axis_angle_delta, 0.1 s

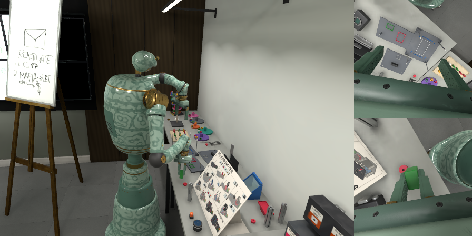R 197 -294 86, -17 -19 -97, -73 69 0, 21. L 345 -45 380, 0 0 -100, 0 100 0, 110. Base. Camera -527 -1292 919, 52 78 -35, 84 -54 4

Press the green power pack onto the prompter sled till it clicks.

right position: 4.8 3.2 0.3; rotation: 0.00 0.00 1.00 7.9; gripper: 0.0
left position: 0.0 0.0 0.0
